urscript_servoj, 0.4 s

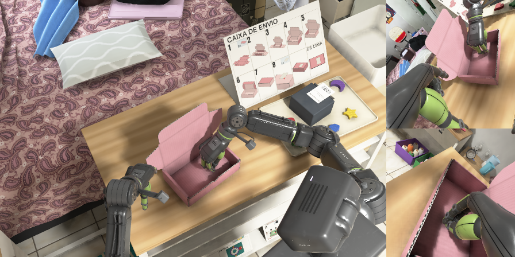R joints 58 29 -52 84 85 -77 -43, 509 -74 25, 0 3 -100, 9 100 3, 0, tips 15 49 122, 24 52 125, 5 50 124, -10 43 56, -22 42 51. L joints 65 45 -36 104 82 -88 -3, 494 183 199, 4 -5 -100, -63 77 -6, 71, tips 15 12 123, 15 -105 124, 6 -43 74, -10 -40 66, -21 -39 59. Torso joints 335. Base. Camera -99 410 1347, 48 -33 -81, -62 -78 -5
servoj([1.0088, 0.5084, -0.9117, 1.4660, 1.4906, -1.3413, -0.7574]) # right
rq_move(255) # right
set_thumb([0.015, 0.049, 0.122]) # right
set_index([0.024, 0.052, 0.125]) # right
set_middle([0.005, 0.050, 0.124]) # right
set_ring([-0.010, 0.043, 0.056]) # right
set_little([-0.022, 0.042, 0.051]) # right
servoj([1.1388, 0.7935, -0.6226, 1.8130, 1.4334, -1.5296, -0.0602]) # left
rq_move(66) # left
set_thumb([0.015, 0.012, 0.123]) # left
set_index([0.015, -0.105, 0.124]) # left
set_middle([0.006, -0.043, 0.074]) # left
set_ring([-0.010, -0.040, 0.066]) # left
set_little([-0.021, -0.039, 0.059]) # left
set_torso([0.335])
set_base([0.000, 0.000, 0.0000])

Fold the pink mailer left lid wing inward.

servoj([1.0590, 0.4054, -0.9482, 1.3213, 1.4584, -1.3530, -0.8053]) # right
set_thumb([0.017, 0.063, 0.116]) # right
set_index([0.021, 0.043, 0.121]) # right
set_middle([0.005, 0.043, 0.120]) # right
set_ring([-0.011, 0.043, 0.056]) # right
servoj([1.2447, 0.6425, -0.6826, 1.5112, 1.3845, -1.5284, -0.2197]) # left
rq_move(65) # left
set_index([0.015, -0.106, 0.124]) # left
set_little([-0.021, -0.039, 0.060]) # left
